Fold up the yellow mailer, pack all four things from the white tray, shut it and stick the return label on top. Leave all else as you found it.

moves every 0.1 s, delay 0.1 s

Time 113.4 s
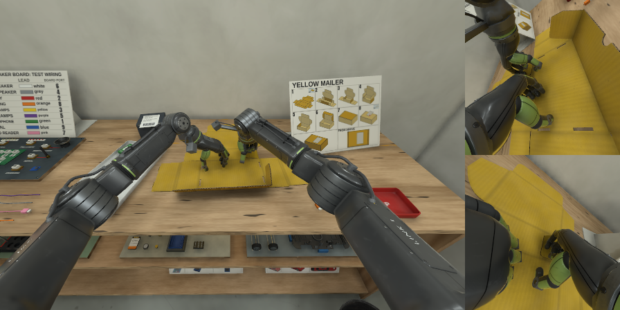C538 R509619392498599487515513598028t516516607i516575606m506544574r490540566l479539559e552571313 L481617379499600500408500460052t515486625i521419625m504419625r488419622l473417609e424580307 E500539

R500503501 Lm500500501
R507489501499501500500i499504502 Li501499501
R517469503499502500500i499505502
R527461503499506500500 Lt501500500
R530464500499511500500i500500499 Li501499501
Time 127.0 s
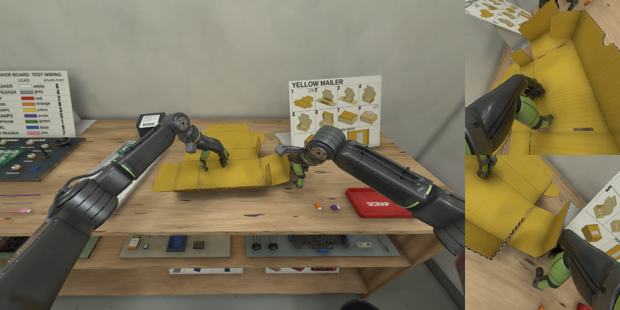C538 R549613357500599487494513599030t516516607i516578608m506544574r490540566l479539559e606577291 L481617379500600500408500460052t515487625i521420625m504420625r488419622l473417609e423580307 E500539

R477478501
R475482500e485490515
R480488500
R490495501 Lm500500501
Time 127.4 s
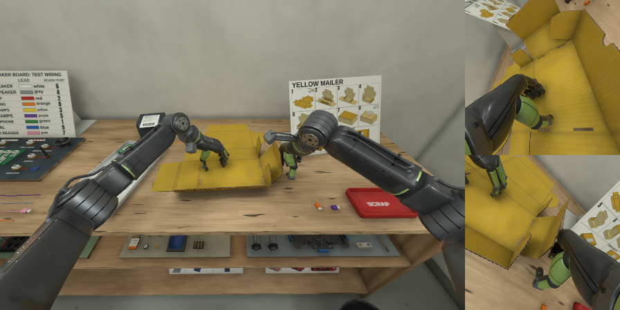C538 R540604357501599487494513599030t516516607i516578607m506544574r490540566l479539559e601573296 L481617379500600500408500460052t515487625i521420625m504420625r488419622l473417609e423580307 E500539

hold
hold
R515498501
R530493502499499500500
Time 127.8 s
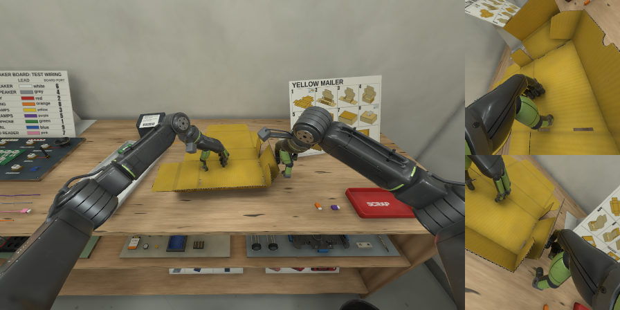C538 R538602357501599487494513599030t516516607i516578607m506544574r490540566l479539559e599573298 L481617379500600500408500460052t515486625i521420625m504419625r488419622l473417609e423580307 E500539

R532481506 Li500498501
R525469510 L496521496t501500500
R511462512500499499500 L495508496
R496461512501497499500 L495492497
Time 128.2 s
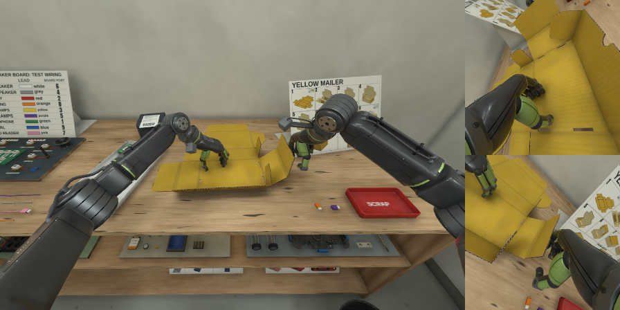C538 R550594359500599486493514599030t516516607i516578607m506544574r490540566l479539559e605569294 L481617378500600500408500460052t515486625i521420626m504420625r488419622l473417609e423580307 E500539

R481471512503492500500 L497473497i501499500m500502500
R472483510504487501500 L499455496t499500500i500501499
R468491510505485501500 L498454493500497501500i500502499
R466495512506484502500e482498512 L496462489500493500500
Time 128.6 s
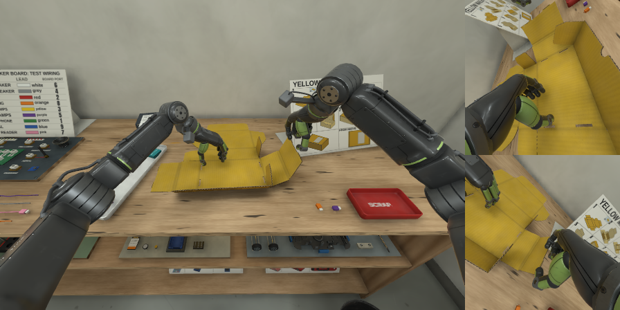C539 R543582364502599490479510597030t516516607i516578607m506544574r490540566l479539559e597563300 L480604376497600498408497460052t516486625i521418626m504420626r488419622l473417609e422573307 E500539

R465498513506483502500 L491475483500488500500
R467499511505483502500 L488486477500484500500
R472502508504483501500 L487492474499482500500
R478505504503483501500 L487493473499481500500e472501486
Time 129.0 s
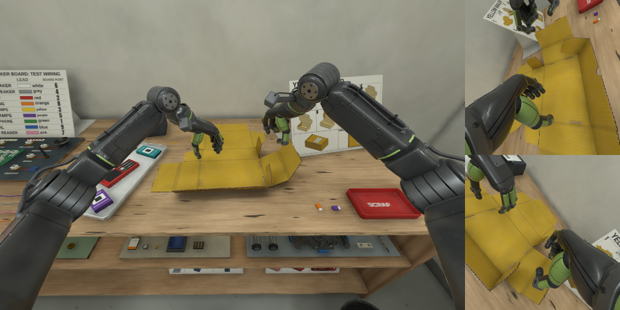C539 R528581370501600498454502589030t516516607i516578607m506544574r490540566l479539559e590563304 L476595368498600498418497442052t515486625i521419625m504420626r488419622l473417609e411573302 E500539

R484508501501482500500 L488494473499481500500
R488509500500482500500 L488494473500482499500
R489510500500483500500 L488494473500482499500
R489510499500483500500 L487494473499481500500
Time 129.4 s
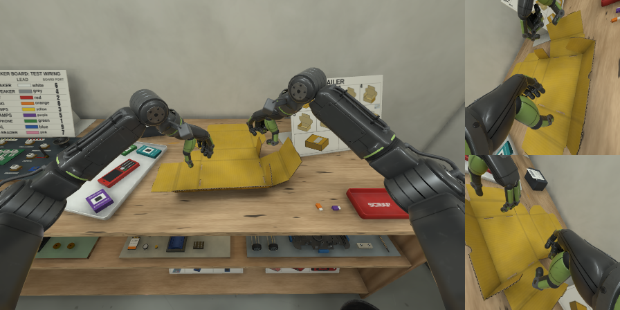C538 R522585371501600499434501575030t516516607i516578607m506544574r490540566l479539559e587565305 L471592358499600497435497424052t515486625i521419625m504420626r488419622l473417609e402573297 E500539

R488509499500482500500 L487493473499481500500
R488509499500482500500 L487492473499482500500
R488509499500482499500 L488493473499482500500
R489509499500482499500 L488494473499481500500
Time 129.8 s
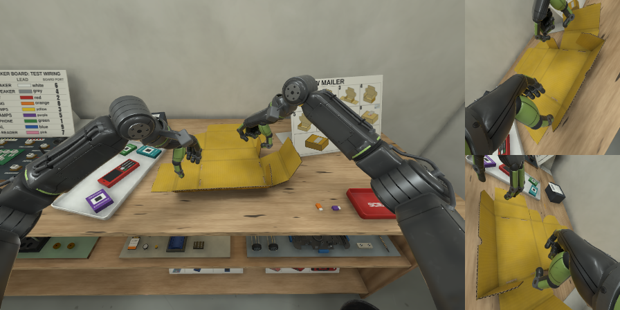C538 R516589371502600499416502554030t516516607i516578607m506544574r490540566l479539559e582567307 L466590346500600497460497409052t515486625i521419625m504420626r488419622l473417609e395573292 E500539

R490509499500482500500 L489494474499481500500
R490509499500483500500 L491495476499482500500
R489509499499483499500 L494499479500481500500e498493500
R489508499500483499500 L497503483500481501500e499487503
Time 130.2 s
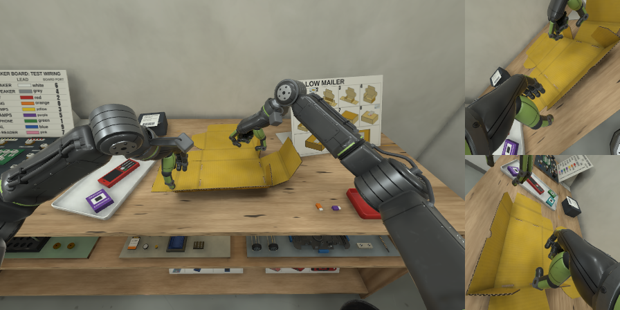C538 R511594372503600500404503527030t516516607i516578607m506544574r490540566l479539559e572568310 L460588333502600497491497400052t515486625i521419625m504420626r488419622l473417609e391570290 E500539

R494505498500489500500 L500506485499482501500e501483505
L501506486499482500500e504482506
L501506487499481500500e503480506
L501507488500483500500e505483506
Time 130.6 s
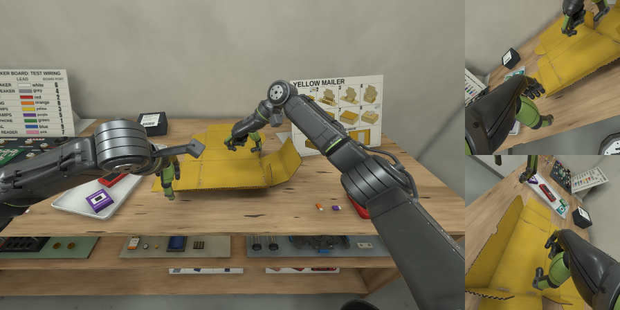C538 R509596371503600499401503513030t516516607i516578607m506544574r490540566l479539559e569567311 L460590327503600497520497402052t515486625i521419625m504420626r488419622l473417609e392562292 E500539

L501503493500490500500e503490504
L500501497
L500499499500499500500
hold
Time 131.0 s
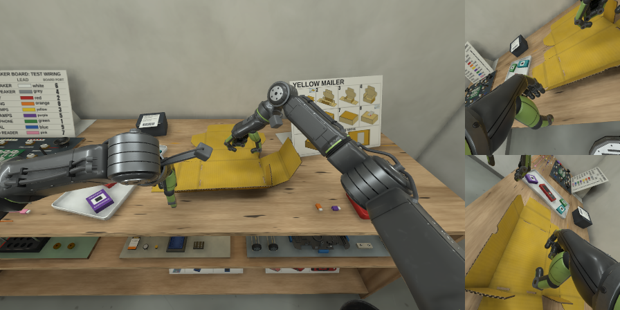C538 R509597371503600499401503514030t516516607i516578607m506544574r490540566l479539559e569567311 L460592324503600497532497405052t515486625i521419625m504420626r488419622l473417609e393560293 E500539

R500499499
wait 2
R501499498 L501500499
R501498497
hold
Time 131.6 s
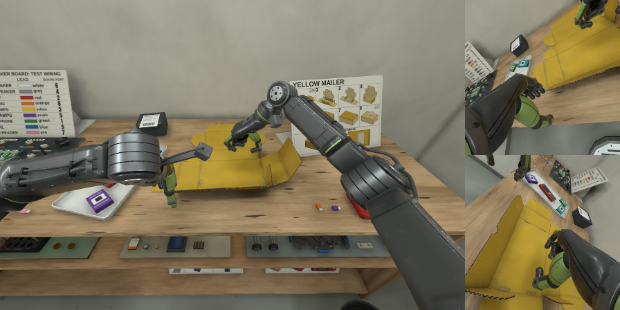C538 R509597371503600499401503514030t516516607i516578607m506544574r490540566l479539559e569568311 L460592324503600498533497406052t515486625i521419625m504420626r488419622l473417609e393560293 E500539

L501499498
hold
L501499499
Rt500500501i500501502
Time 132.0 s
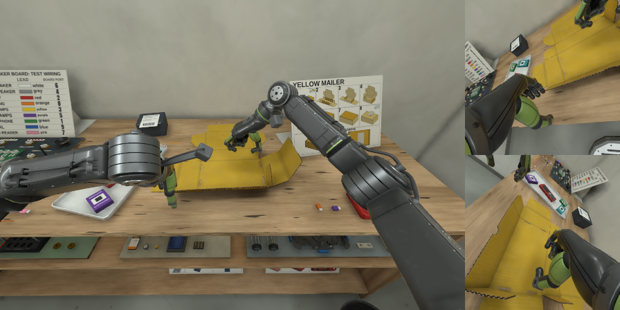C538 R509596371503600499401503514030t516516607i516578607m506544574r490540566l479539559e569568311 L460593324503600498533497405052t515486625i521419625m504420626r488419622l473417609e393560293 E500539

Rt501496507i500506510m499500510r500500503l500500501
R501499499t504488514i501516516m498511531r499501523l501497511
Rt499478515i502520514m498540547r497524550l499507536
Rt496478509i505520506m498553539r497558551l495538547
Rt498484502i505511501m499549519r498559531l490564531
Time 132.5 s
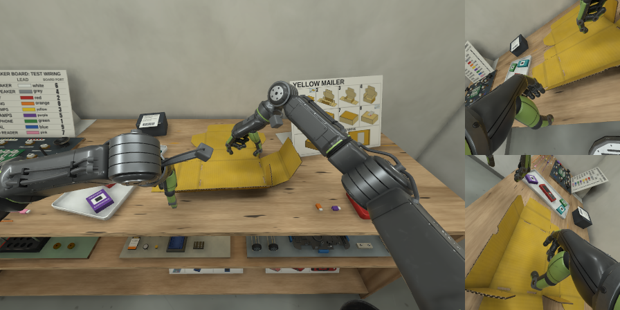C538 R509596371503600499401503514055t518504621i516594623m505554606r489541591l480536574e569568311 L460593324503600498533497405052t515486625i521419625m504420626r488419622l473417609e393560293 E500539

Rt500493499m500529503r500539507l494556508
Rt501497499i501501500m500513499r501516498l498528495
Rt500498500m500505500r500510499l501509496
Rl500505497
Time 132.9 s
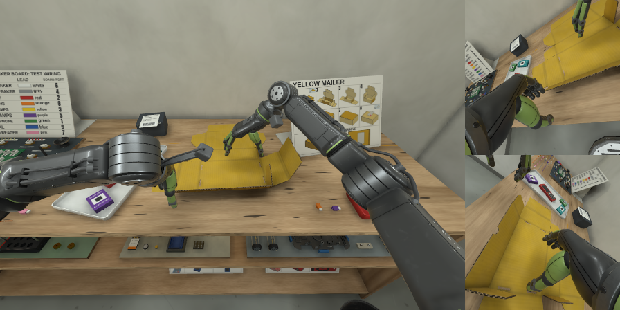C538 R509596371503600499401503514096t516489623i521605624m504604625r488600622l471600605e569568311 L460593324503600498533497405052t515486625i521419625m504420626r488419622l473417609e393560293 E500539

Rl500504498
Lt500503500i499497501m500504498r500501500
Lt500511501i498488501m501521487r500515495l501506500
Lt500519500i496481500m502534468r501532479l503527493
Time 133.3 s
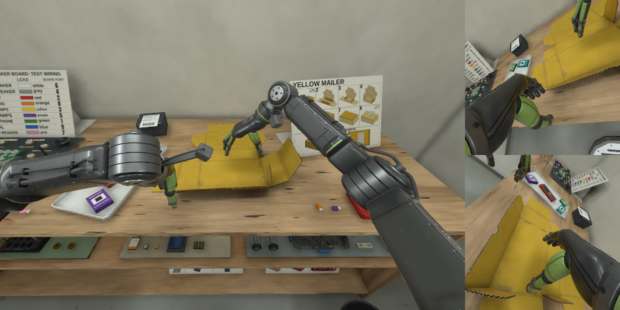C538 R509596371503600499401503514096t515487623i521605624m504606626r487607622l472603603e569568311 L460593324503600498533497405052t515487625i521418626m504421625r488419622l473417609e393560293 E500539

Lt500522498i495480497m502529458r502538456l506542473
Li496487497m502515467r502524453l505535454
Lm501504483r501509468l502516460
Lt500503499m500502493l500502478
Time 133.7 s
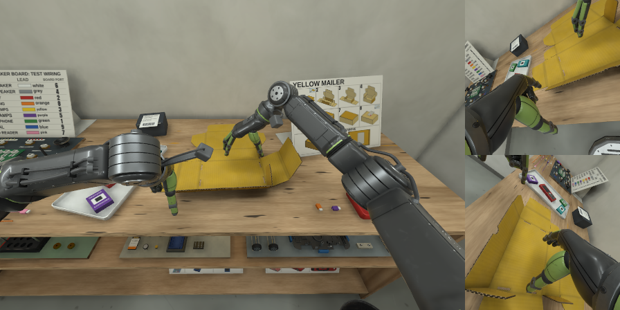C538 R509596371503600499401503514096t515487623i521605624m504606626r487607622l472604602e569568311 L460593324503600498533497406070t515510623i516395624m506456581r490460574l479462573e393560293 E500539

Lm500500495r500500495
Lr500500498l501500498
Lr500499499
hold
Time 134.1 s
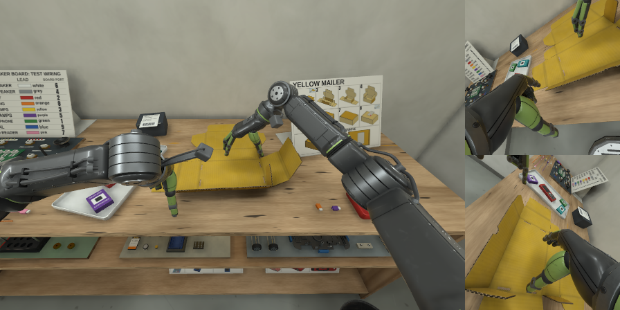C538 R509596371503600499401503514096t515487623i521605624m504606626r487607622l472604602e569568311 L460593324503600498533497405072t515512623i515394624m506456575r490460566l479461560e393560293 E500539

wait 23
R501517498t500505502i500494502m500495500r500495500l501497502
R501535497
R501538496i500495501l500497502
R501531496t500504501m500501500r500497500l500498501e505515496
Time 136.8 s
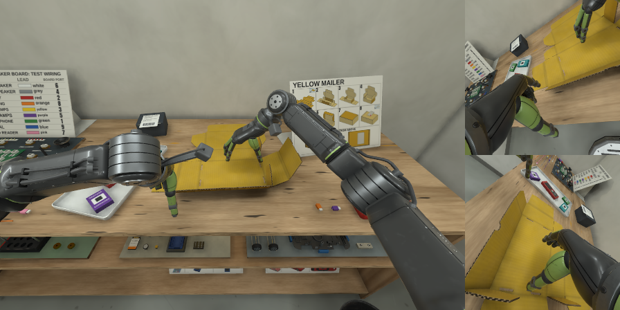C538 R509604371503600499401504514096t515491624i521601625m504602625r487603622l472602604e570572310 L460593324503600498533497405072t515512623i515394624m506456575r490460566l479461560e394560293 E500539

R501524497t500509502i500496501m501500500
R501518498t500503501i500499500m500499500
R500514498t500506501i500498501m500497500
R500513498t500509501i500496501m500496500
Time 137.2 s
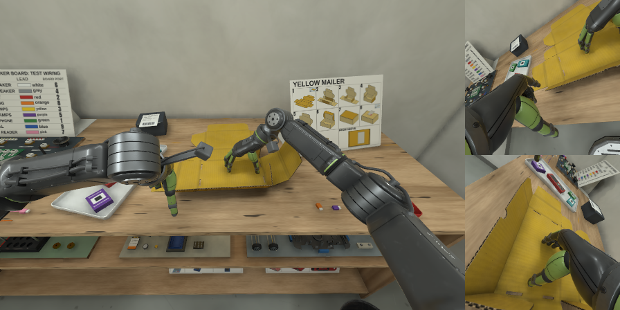C538 R509615370503600499401503514087t516498626i521597626m504602625r487600622l473598605e572577308 L460592324503600498533497405072t515512623i515394624m506456575r490460566l479461560e393560293 E500539

R501510499t500510501
Rt499493498i500503499m500500501
R502509499t499489498i500504498m500501501
Rt499487497i500505498
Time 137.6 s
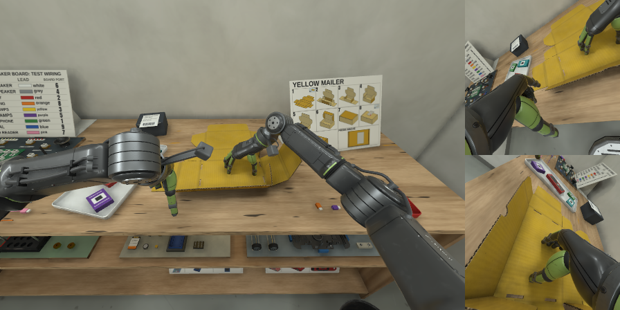C538 R508617370501600501401501514082t515501626i521597626m504599625r487600622l473598605e572579308 L460592325503600498533497405072t515512623i515394624m506456575r490460566l479461560e394560294 E500539

Rt500495499
Rt501499500i500501500m500501502
R502510498
R501513498i500499500
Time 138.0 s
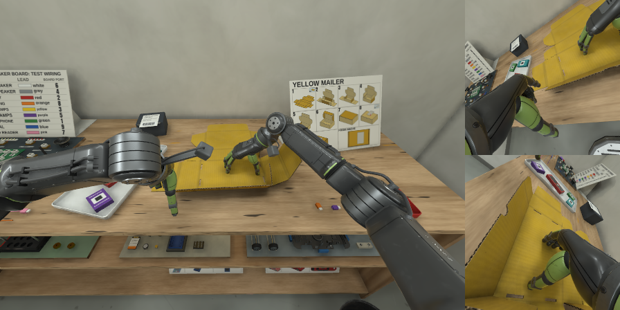C538 R508617370500600501401500514093t515493624i521601625m504599624r487600622l472598605e572579308 L460592325503600498533497405072t515512623i515394624m506456575r490460566l479461560e393560294 E500539

R502516498t500501500i500499500
R502517498
R502517498m499502503
hold
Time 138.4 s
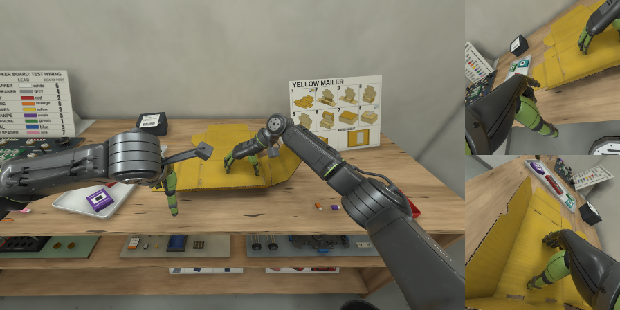C538 R508617371499600502401499514092t515493624i521600625m505599624r487600622l472598605e572580308 L460592325503600498533497405072t515512623i515394624m506456575r490460566l479461560e393560294 E500539

Rm499503503
Rt500502500
Rt500502501
R502519498m499504503
R502520498t500502501
Rt500503500
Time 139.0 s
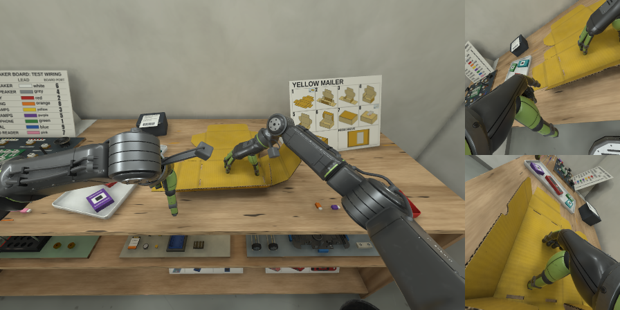C538 R508617371498600502401498514092t515493625i521600625m504598625r487600622l472599605e572580308 L460592325503600498533497405072t515512623i515394624m506456575r490460566l479461560e393560294 E500539

Rm498505503 L500503502t500490502i500510502
R502521499 L501518501500500501500t500486503i500514503m500500499r500500499l500499499e499496499
L501533502501500502500t500492501i500508501r501500500e497492498
Rm498505502 L499530512502500502500t500488502i500512502m500500498r500500499l500500498e499498499
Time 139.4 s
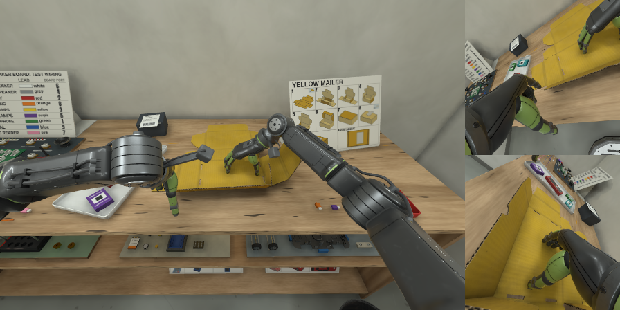C538 R508617371498600502401497514092t515493624i521600625m504599625r487600622l472599605e572580308 L461597325502600498533498405056t515502625i515405626m506456574r490460566l479461560e393559294 E500539

L499520523t500501499i500498499m500500501r500500501l501500500e501504501
Rm498505502 L500511532500499501500m500500501e506504505
R501522499 L502504539i502487499l500500501e507500507
Rt501503501m500506502 L508505543i502478499
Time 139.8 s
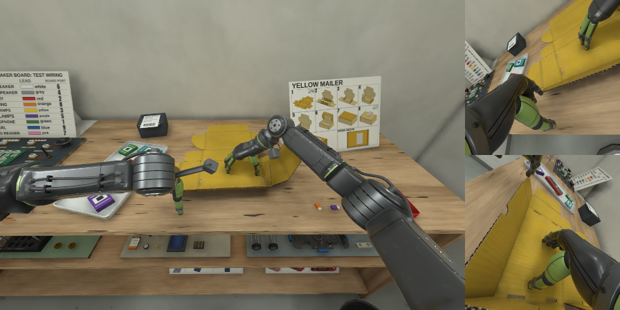C538 R508618372498600503401498514091t514494624i521600625m503599625r487600622l472599605e572581309 L460604333499600501534501406045t515500625i513422626m506457574r490460566l479461559e394560296 E500539

L515510540t500501500i503475498
Rt502503501 L521510532i506489498r500500499
R501523498m501507501 L526503522i505500500
Rt499503501m500508501 L530500511i504504502
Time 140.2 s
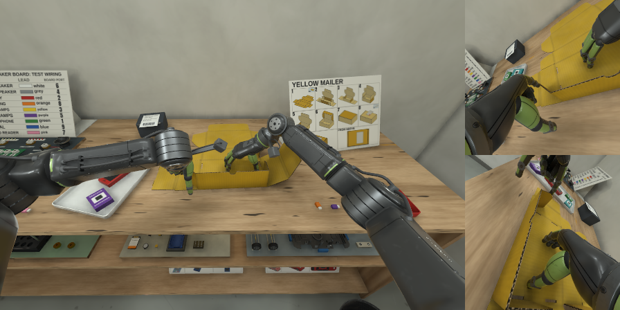C538 R508617372498600502401497514091t517493624i521600625m504598626r487600622l472599605e572580309 L465603348499600501534501406062t515502624i514393622m506456574r490460567l478461560e402558301 E500539

R502522497 L532499503499501499500i502505502
Rt498503501 L531500494i501506502
R501521498m500508501 L527501486i500507502e521497509
L522502480i499506501
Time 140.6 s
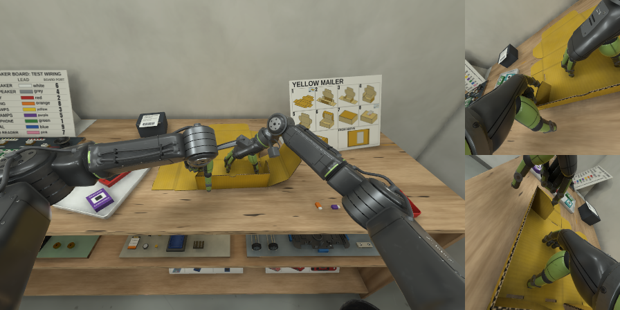C538 R508617371498600502401498514090t516495625i521600625m504599625r487600622l472599605e572580308 L480603348500600500533500406059t515502624i517399625m506456574r490460566l478461560e415559308 E500539

Rm500508502 L517503478i499505501
Rt498501500 L512504477i499504500e507497503
Rm500508502 L507503477i499503500e505489502
Rt497501499e493502501 L504503479e504486501
